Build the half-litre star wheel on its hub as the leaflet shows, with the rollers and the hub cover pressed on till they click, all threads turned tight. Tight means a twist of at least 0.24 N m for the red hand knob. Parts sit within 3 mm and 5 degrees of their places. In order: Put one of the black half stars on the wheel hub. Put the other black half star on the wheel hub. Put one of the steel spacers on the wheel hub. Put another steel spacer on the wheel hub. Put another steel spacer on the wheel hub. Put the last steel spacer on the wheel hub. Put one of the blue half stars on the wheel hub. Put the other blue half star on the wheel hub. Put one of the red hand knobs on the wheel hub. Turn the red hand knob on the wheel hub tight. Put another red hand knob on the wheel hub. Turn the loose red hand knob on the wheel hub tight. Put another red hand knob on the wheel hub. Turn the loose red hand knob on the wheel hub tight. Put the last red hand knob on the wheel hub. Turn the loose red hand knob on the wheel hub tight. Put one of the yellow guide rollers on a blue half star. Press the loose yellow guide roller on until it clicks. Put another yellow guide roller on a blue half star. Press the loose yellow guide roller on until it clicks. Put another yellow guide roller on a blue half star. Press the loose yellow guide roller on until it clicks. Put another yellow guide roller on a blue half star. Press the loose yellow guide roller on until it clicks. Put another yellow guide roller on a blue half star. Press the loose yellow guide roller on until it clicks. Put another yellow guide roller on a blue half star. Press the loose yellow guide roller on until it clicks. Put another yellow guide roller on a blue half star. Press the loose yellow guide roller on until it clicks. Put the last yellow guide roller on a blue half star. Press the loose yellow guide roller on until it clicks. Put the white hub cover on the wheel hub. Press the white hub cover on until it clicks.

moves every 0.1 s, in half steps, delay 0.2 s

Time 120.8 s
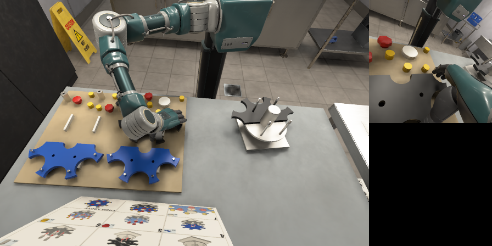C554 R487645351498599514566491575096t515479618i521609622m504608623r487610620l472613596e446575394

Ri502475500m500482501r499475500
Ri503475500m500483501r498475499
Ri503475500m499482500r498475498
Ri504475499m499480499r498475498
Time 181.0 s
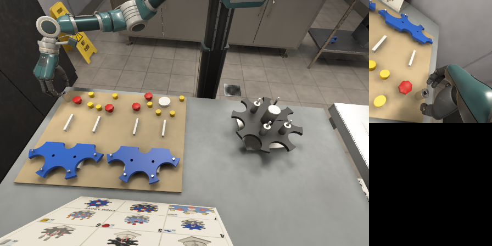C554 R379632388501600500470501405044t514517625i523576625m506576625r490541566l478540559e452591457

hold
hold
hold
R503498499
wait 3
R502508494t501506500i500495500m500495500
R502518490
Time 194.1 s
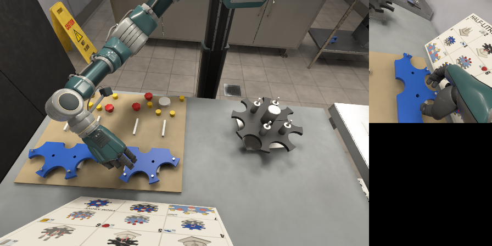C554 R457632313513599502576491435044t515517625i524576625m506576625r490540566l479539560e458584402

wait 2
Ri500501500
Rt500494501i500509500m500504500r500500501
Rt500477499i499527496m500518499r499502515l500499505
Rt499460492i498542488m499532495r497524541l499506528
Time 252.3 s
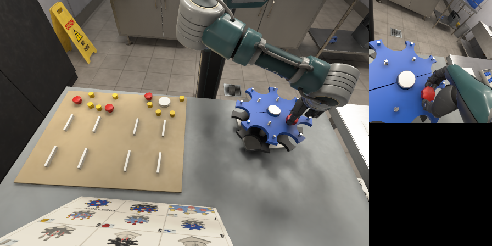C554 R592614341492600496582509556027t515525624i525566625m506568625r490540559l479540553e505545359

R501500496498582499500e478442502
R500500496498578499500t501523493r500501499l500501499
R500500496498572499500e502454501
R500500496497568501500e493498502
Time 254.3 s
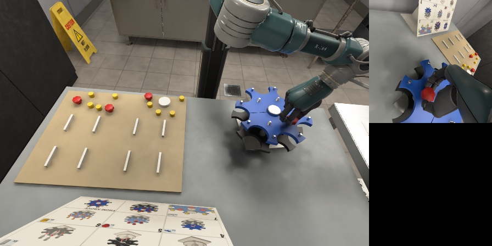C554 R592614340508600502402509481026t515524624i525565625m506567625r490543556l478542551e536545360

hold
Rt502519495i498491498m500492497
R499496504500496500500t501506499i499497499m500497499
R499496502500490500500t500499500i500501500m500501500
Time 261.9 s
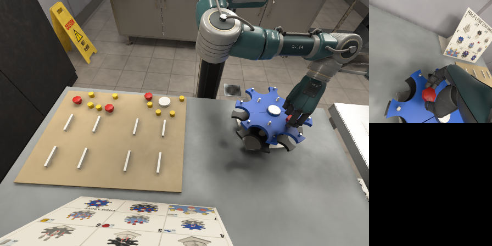C554 R593614340506600507442509419026t507525624i524564625m506568625r490543556l478541551e523556360

R499500502502422501500t500499499i500502500m500503500
R501500503500412500500t504493500i500507500m500507500r500500503l500499501
R502500501500408500500t507494501i500507500m500504500r500500504l501498505
R502500501500408500500t507498501i499504500m500501500r500499504l500499504
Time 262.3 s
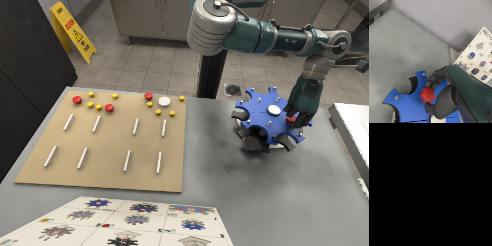C554 R593614340502600509475509404032t506522623i524567625m506571626r490543556l478541551e516551359

R503500503500414500500r500498506l501499506
R503498503500438500500t502503500r500497504
R503498503500472500500r500498503l501499504
R503500503500494500500t501501500i500501500r500500502l500500502
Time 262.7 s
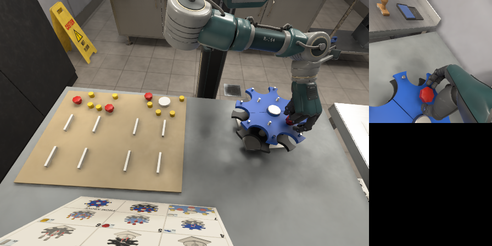C554 R593614340497600508538509408040t514518624i524573625m506574626r490542561l478540555e503548359

R503500503r500500502
hold
Rm500499500
Rt500505500i500496500m500495500
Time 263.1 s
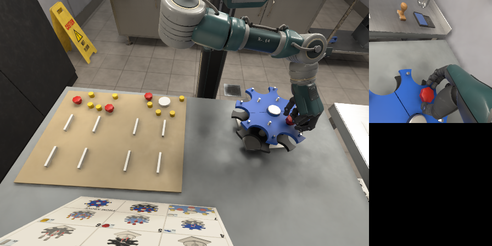C554 R593614340496600508549509413039t515520624i523574625m506574626r490540565l478539559e501548360

R502500505m500495500
R502502507t501500500i500496500m500495500
Rt500499500i500496500m500495500
Ri500496500m500495500
R501500503500502500500t500499500i500496500m500500499
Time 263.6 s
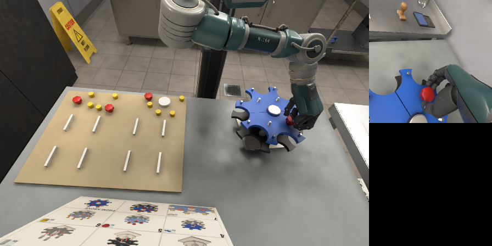C554 R593614340496600508549509413032t515522624i523570625m506569626r490540566l478539559e501548360

Ri500496500m500501499
Rt501511498i500496499m500494498
Rt502527492i498489496m500486495r500500497l501500498
R503498503500502500500t504540484i497481493m499479491
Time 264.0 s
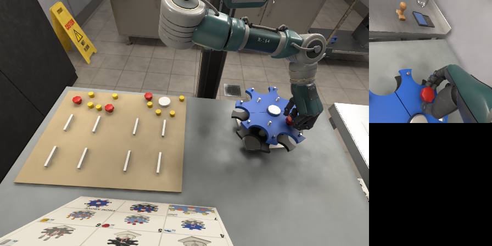C554 R593614340496600508548509413032t515520624i524567626m506568625r490540566l478539559e501548360

R501498503500514500500t503534487i498483494m499482492r500500497l501500497
R501498503500530500500t503531489i498484495m500484493r500500497
R500498500500554500500t504532488m501483493l501500498e534506496
R500498500500576500500t506537485i497482493m500480491r500500497l500500498
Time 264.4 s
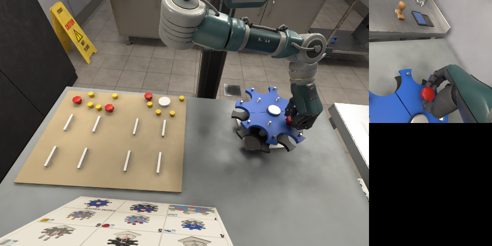C554 R593614340497600508545509411026t515525624i524566625m505565625r490540563l479539557e502548360

R497498501499590502500t509541482i497481493m499478490l500500498
R497498501499594502500t513543480i497481492m498476488r500501497l500500498e566520500
R495498502500590500500l500501498
R497496503502586501500t519543480m495475488r500501498l500501498
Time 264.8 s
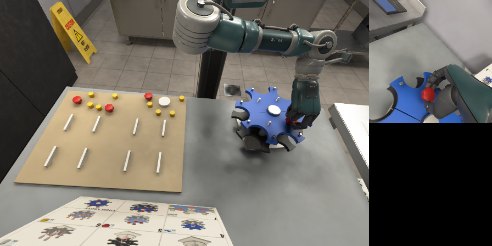C554 R593614340501600509499509400024t507525623i524563624m508567625r490540560l479539554e511551359

R496496505502564501500t522542480i495484494m493474487r500501498
hold
Rt520543479i495483493m499475488r499501499l500501499
R499498504502502501500
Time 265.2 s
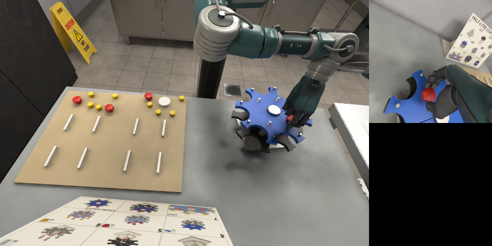C554 R593614340505600507443509418024t507525623i525563624m505566625r490541557l478540552e522556360

Rt518544479i496480492m501478489r500501499l500501499
Rt517543480i496481492
R501498503t509522494i498491497m500489496
R502496501t499500500i499500500m499500500r500500501
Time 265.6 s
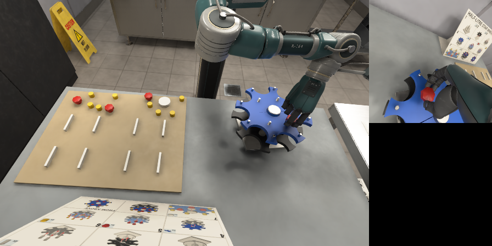C554 R592614340505600507443508418024t511525624i525564625m504565625r490542556l478541551e523556360

Rt499499500i500501500m499501500l500500501
R501496503t500499499i500502500m499501499
R500486504t501499499i500502500m499501499e500480496
R501472503t501498500i500503500m499502500e505468493
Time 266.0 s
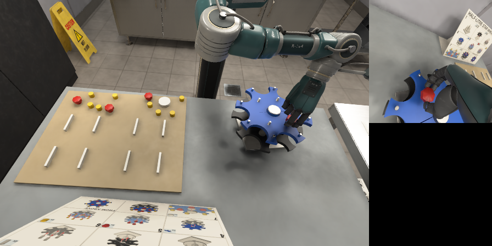C554 R592614340505600507443509418028t509522624i525565625m505567626r490542557l478542551e523556360

R496452505500496500500t503493500i499509500m501509500r500498503l501498502e492466493
R488438510500490500500t504490500i499514500m502513500r500499504l500499503e479462492
R463442518500474500500t503493500i499510500m502510500l501498505e447464493
R439462526499456502500t502497501r500500502l501499504e409472497
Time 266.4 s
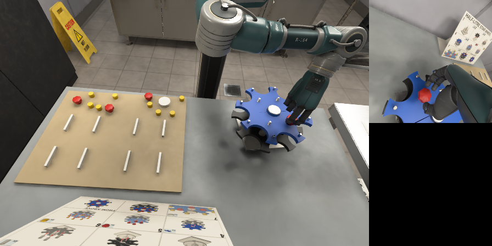C554 R592608340505600507443509418035t511520624i525570625m504570625r490542558l478541552e522551359

R411488536500438500500m501501500r500500502l501499504e366480508
R390506546500422500500r500500502l500500502
R375520553502412501500t501500500r500500502l500500502
R371526557502408501500r500500502
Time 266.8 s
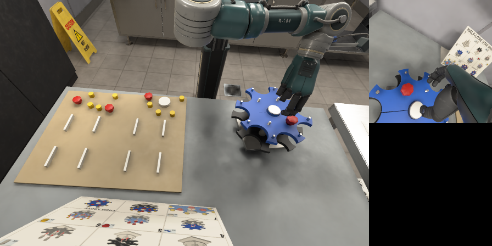C554 R581600345503600508469509405052t514513624i524580625m506580625r490541562l479539557e505545359

R373532558502408501500r500500502e306488614
R377534558499408502500r500500502e325484638
R388532551500416500500e356484646
R401528546500426500500r500499501e392480636
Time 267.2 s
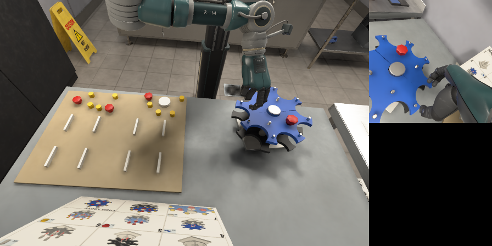C554 R550606357497600509540509409052t515513624i524580625m506580625r490541565l479539559e456542382

R412526539502434501500e419482621
R417524537502438501500
R421524534500440500500
R422524534500442500500
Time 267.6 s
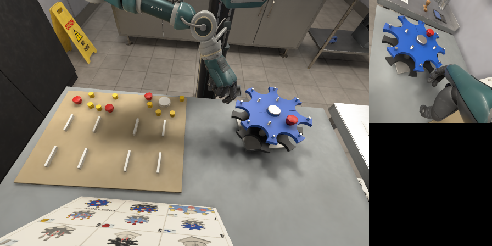C554 R532611366493600506576509436052t515513624i524580625m506580625r490540566l479539559e441539402

R422526536500442500500
R419528537500438500500
R415528538500434500500
R409530542500430500500
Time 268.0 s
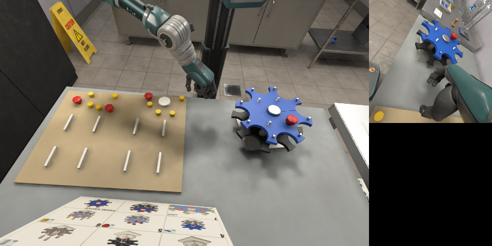C554 R515616372492600503596509472052t515513624i524580625m506580625r490540566l479539559e434539420

R398534547500424500500
R390538552500418500500
R385542554499414502500
R386544551499414502500
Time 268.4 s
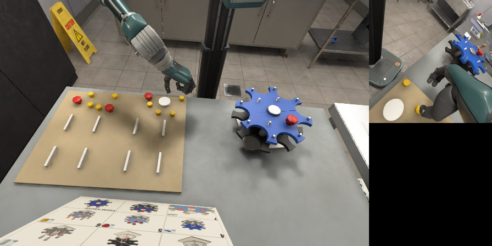C554 R496623381492600498598509520052t515513624i524580625m506580625r490540566l479539559e432538430

R402542544501426503500
R424540535501442503500
R453536523501464503500
R477530510499480502500
